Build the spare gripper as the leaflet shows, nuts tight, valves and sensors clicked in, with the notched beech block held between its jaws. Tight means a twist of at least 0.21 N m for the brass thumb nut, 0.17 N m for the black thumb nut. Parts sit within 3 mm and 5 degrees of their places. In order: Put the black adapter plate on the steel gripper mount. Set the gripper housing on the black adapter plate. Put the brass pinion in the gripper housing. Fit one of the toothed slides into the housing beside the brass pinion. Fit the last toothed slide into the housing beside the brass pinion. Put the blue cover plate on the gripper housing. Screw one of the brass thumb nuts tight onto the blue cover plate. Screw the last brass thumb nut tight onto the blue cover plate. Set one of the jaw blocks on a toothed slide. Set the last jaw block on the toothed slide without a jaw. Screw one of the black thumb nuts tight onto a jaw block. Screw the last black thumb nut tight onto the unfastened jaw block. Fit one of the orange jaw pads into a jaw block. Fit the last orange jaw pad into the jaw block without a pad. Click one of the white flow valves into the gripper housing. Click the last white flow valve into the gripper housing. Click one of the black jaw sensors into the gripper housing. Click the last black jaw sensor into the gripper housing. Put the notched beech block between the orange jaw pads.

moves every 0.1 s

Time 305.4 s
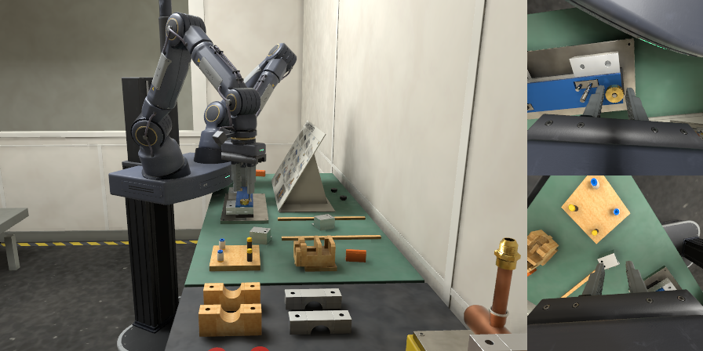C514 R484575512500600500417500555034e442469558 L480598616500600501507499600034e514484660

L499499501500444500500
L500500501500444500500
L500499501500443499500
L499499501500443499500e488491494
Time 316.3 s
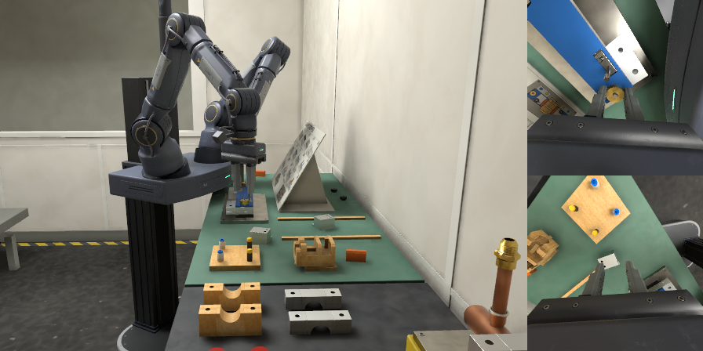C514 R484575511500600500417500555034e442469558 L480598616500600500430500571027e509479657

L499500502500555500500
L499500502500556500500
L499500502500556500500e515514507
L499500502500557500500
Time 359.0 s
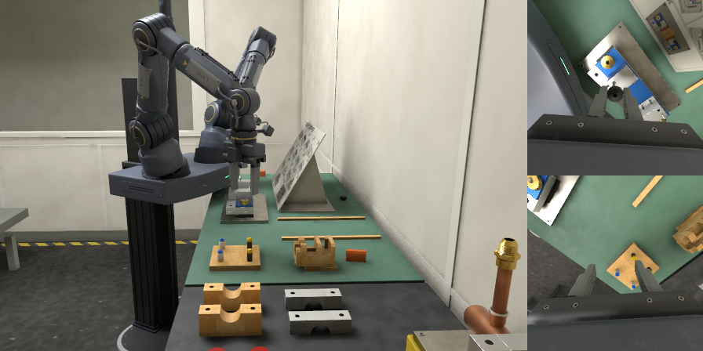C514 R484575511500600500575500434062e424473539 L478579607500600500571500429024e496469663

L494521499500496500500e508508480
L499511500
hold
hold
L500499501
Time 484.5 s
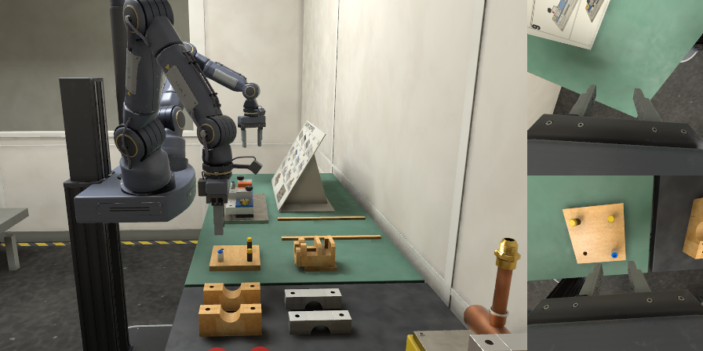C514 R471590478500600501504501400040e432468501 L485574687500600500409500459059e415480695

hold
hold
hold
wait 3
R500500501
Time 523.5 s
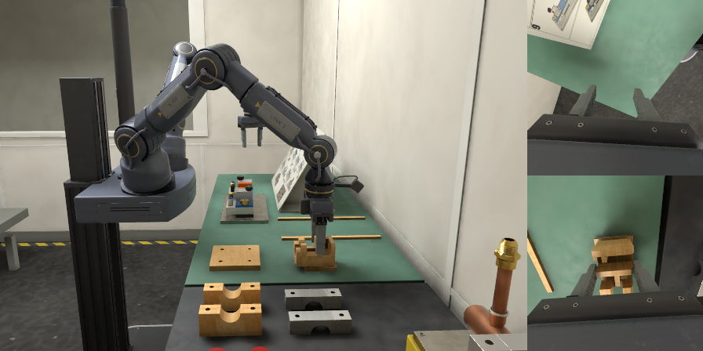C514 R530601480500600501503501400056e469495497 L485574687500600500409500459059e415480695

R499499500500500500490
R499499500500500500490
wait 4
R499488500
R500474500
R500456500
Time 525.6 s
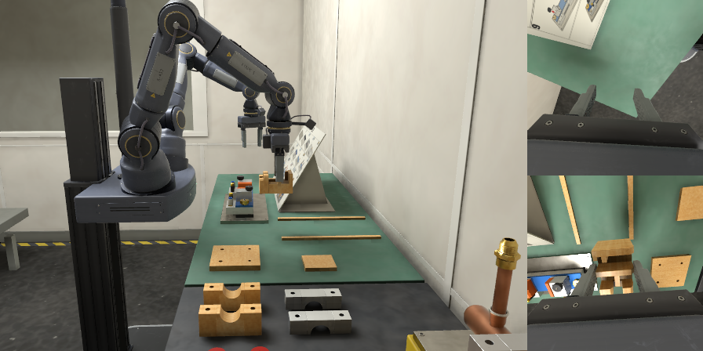C514 R507571535500600500503500400056e446467515 L485574687500600500409500459059e415480695

R474500558500500500500
R474501559
R473501560
R473501558
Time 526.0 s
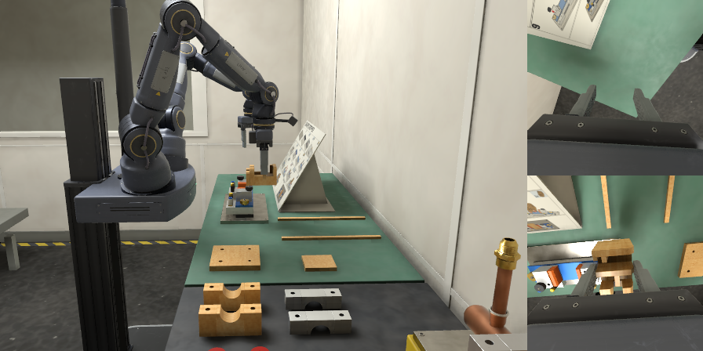C514 R496571559500600500503500400056e445465523 L485575687500600500409500459059e415480695

R473500560
R474500558
R476502554
R480509543
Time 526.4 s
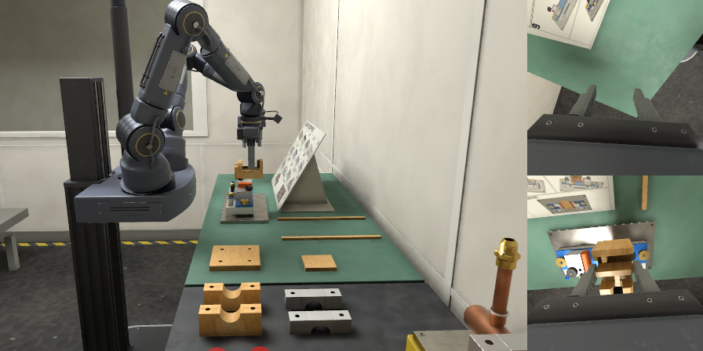C514 R486573583500600500503500400056e447465534 L485575687500600500409500459059e415480695

R485516532
R492518517e513507516
R496517506
R499510499
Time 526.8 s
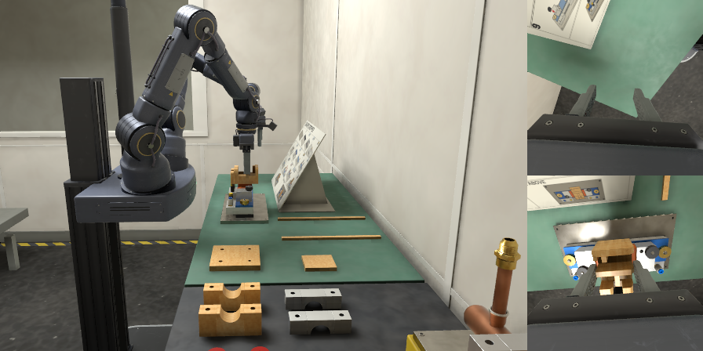C514 R483579590500600500503500400056e451467542 L485575687500600500409500459059e415480695

hold
hold
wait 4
R499499498
hold
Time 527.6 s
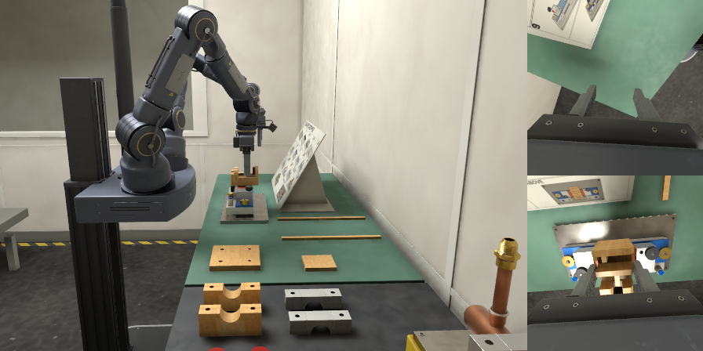C514 R483580589500600500503500400056e452467542 L485575687500600500409500459059e415480695

hold
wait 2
R499500499
R498502499
R498504499
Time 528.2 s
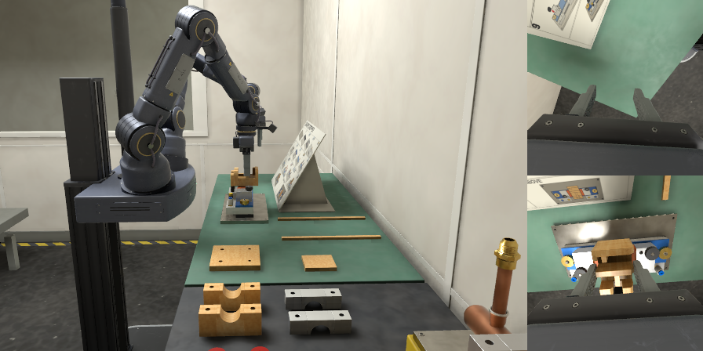C514 R483581589500600500503500400056e452467542 L485575687500600500409500459059e415480695

R499505499
R499505499
R499505499
R499504499
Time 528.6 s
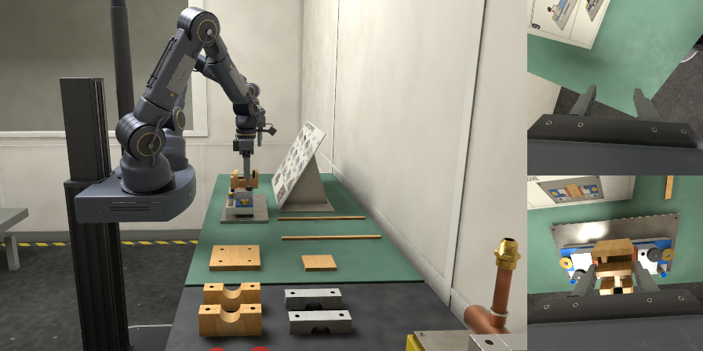C514 R483583589500600500503500400056e453468543 L485575687500600500409500459059e415480695

R499505498
R499505498
R499505499
R499505499
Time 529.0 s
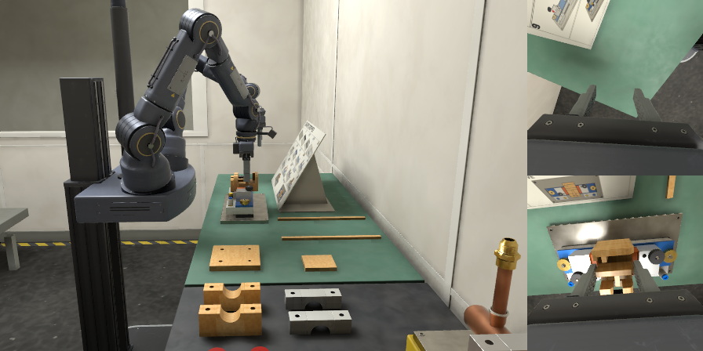C514 R483586589500600500503500400056e454469544 L485575687500600500409500459059e415480695

R499505499
R500505499
R500504499
R499504499
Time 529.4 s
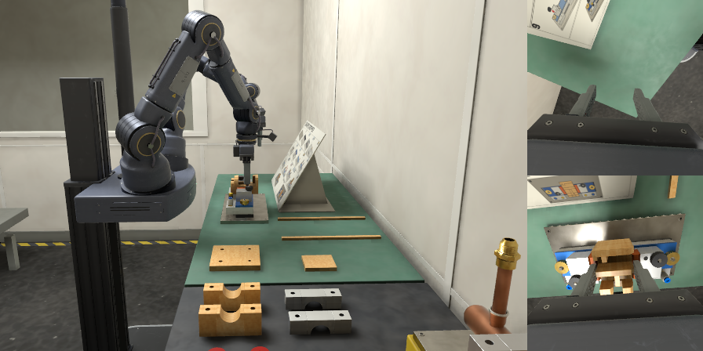C514 R483588589500600500503500400056e455470546 L485575687500600500409500459059e415480695

R499505499
R499505499
R499505499
hold
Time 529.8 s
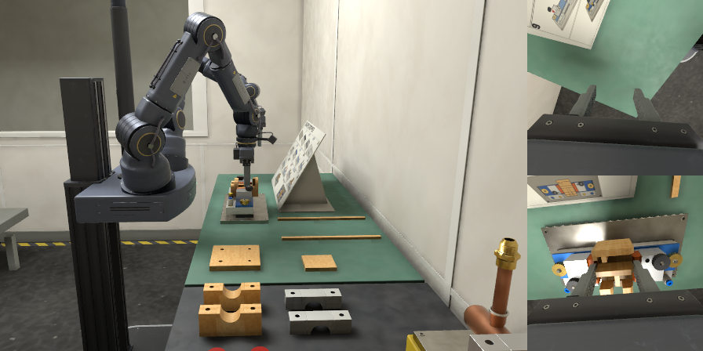C514 R483590589500600500503500400056e457471547 L485575687500600500409500459059e415480695

hold
R499499499
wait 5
R499500499500500500514
R499500499500500500510
hold
hold
hold
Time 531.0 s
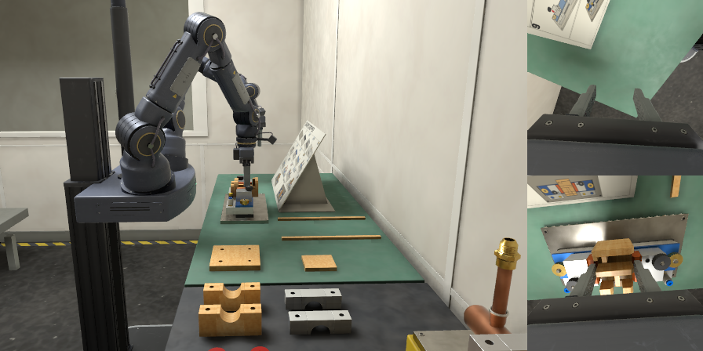C514 R483590589500600500503500400066e457471547 L485575687500600500409500459059e415480695

hold
R499499499
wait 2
R499489499
R499477497
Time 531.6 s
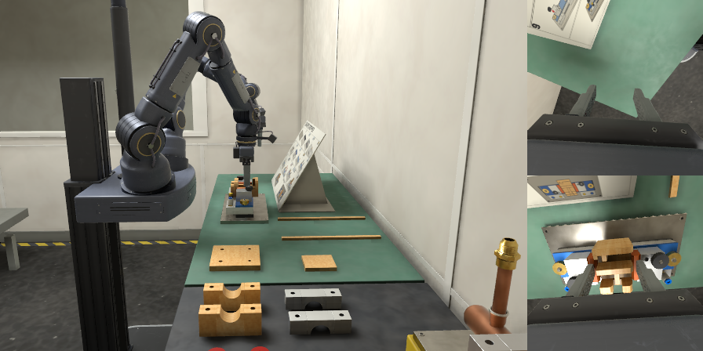C514 R483588589500600500503500400066e456470546 L485575687500600500409500459059e415480695

R500466487
R500463475
R500460467
R500460466
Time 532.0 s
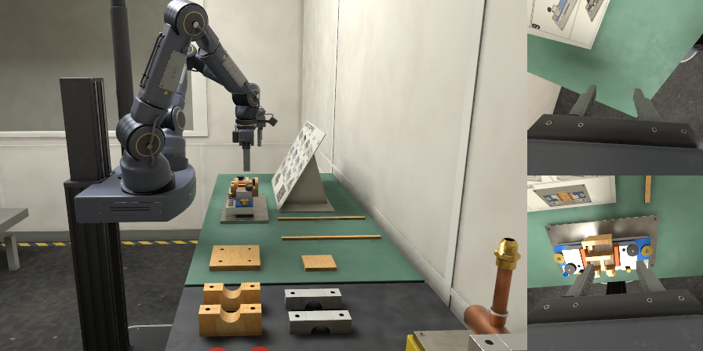C514 R484574581500600500503500400066e446465534 L485575687500600500409500459059e415480695

R500465470
R500471475
R500478481
R500485486
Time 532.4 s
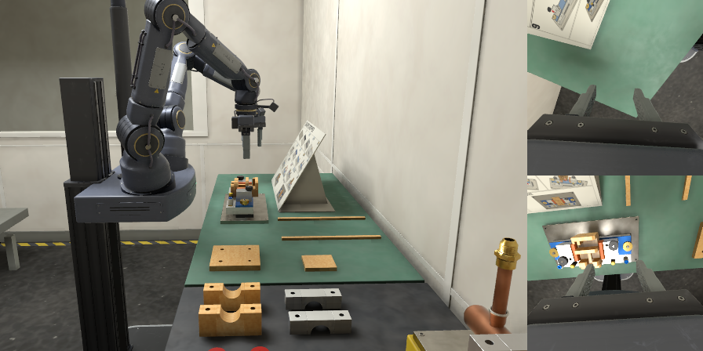C514 R484561570500600500503500400066e437462524 L485575687500600500409500459059e415480695

R499492493
hold
hold
R499500499
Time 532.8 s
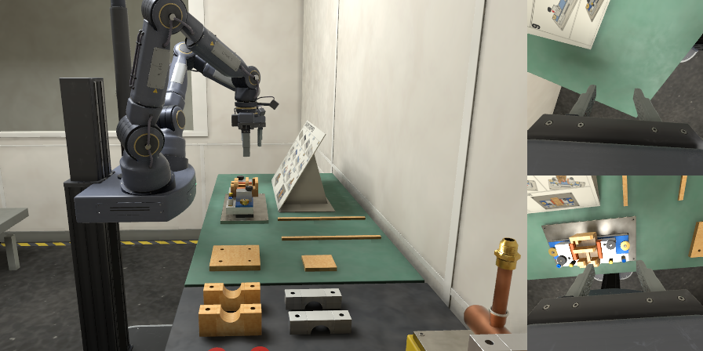C514 R484560569500600500503500400066e435461522 L485575687500600500409500459059e415480695

hold
hold
hold
hold
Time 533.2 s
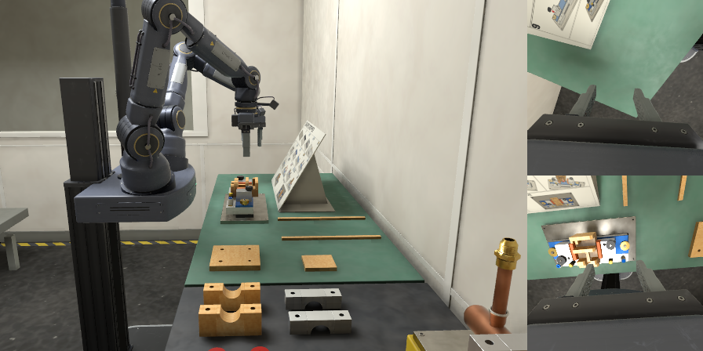C514 R484560569500600500503500400066e435461522 L485575687500600500409500459059e415480695

hold
hold
hold
hold
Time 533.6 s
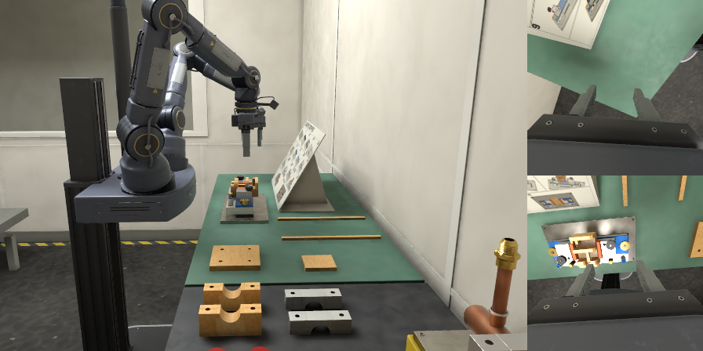C514 R484560569500600500503500400066e435461522 L485575687500600500409500459059e415480695

done
